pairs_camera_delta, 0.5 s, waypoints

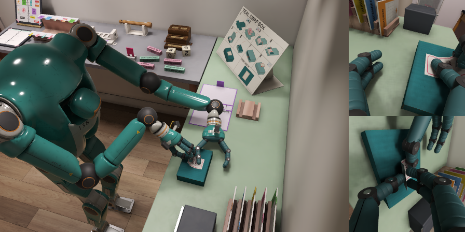R 59 159 1112, 66 66 35, 65 -29 -70, 1, tips 0 -12 144, 12 6 145, -12 6 146. L 147 180 1122, -10 92 -39, -100 -9 3, 85, tips 0 52 145, 12 -50 147, -12 -51 147. Base. Camera 989, -5 -68 -73

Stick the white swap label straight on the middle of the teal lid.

R: position x=+4 y=-1 z=-4 rotation rx=+0.0 ry=-0.2 rz=-0.3 grip=+26 thumb thumb_x=+0 thumb_y=-14 thumb_z=+1 index index_x=+0 index_y=+11 index_z=+1 middle middle_x=+0 middle_y=+11 middle_z=+1 | L: position x=-1 y=+4 z=+7 rotation rx=+0.6 ry=+1.3 rz=-0.4 grip=-1 thumb thumb_x=+0 thumb_y=+0 thumb_z=+0 index index_x=+0 index_y=+0 index_z=+0 middle middle_x=+0 middle_y=+0 middle_z=+0 | base forward=+0 left=+0 turn_left=+0.0
